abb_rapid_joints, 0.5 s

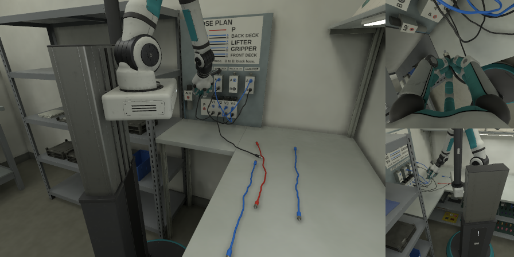R joints -48 17 138 -77 -26 -115, 284 419 280, -2 63 -77, -42 -71 -57, 9, tips 0 -11 145, 10 -3 145, 9 10 146, -9 10 146, -10 -3 145. Torso joints 895. Base. Camera 224 -713 530, 1 93 -37, 100 -2 -2
MoveAbsJ [-48.4,17.4,138.3,-76.6,-26.5,-115.1], vmax, fine, tool0;
g_MoveTo 9.0;
Set_thumb [0.0,-11.0,145.5];
Set_index [10.0,-3.1,145.0];
Set_middle [8.6,9.8,146.0];
Set_ring [-9.1,9.8,146.1];
Set_little [-9.7,-3.1,144.8];
Set_torso [895.3];
Set_base [0.0,0.0,0.0];

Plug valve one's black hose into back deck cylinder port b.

MoveAbsJ [-42.4,21.0,123.0,-94.1,-31.3,-98.9], vmax, fine, tool0;
g_MoveTo 0.0;
Set_thumb [0.0,-9.0,144.5];
Set_index [8.0,-2.1,144.0];
Set_middle [4.1,5.4,143.5];
Set_ring [-4.1,5.8,144.1];
Set_little [-6.2,-2.1,143.3];
Set_base [0.0,-0.1,0.0];
